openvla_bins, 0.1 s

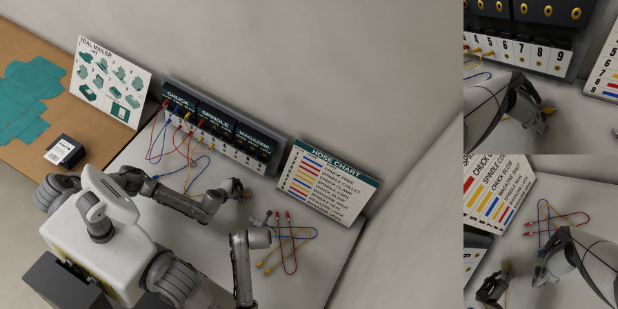R 100 264 1718, -40 -31 86, 70 50 51, 12, tips 16 31 122, 18 71 124, 7 47 80, -11 43 72. L 48 170 1909, 58 41 71, 5 84 -53, 12, tips 16 -31 123, 18 -70 124, 7 -47 80, -11 -43 71. Base. Camera 1715, 8 -54 -84

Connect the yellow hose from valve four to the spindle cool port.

128 128 128 128 128 128 29 128 128 128 128 128 128 128 128 128 128 128 128 130 131 132 128 128 128 28 128 128 128 128 128 128 128 128 128 128 128 128 128 128 128
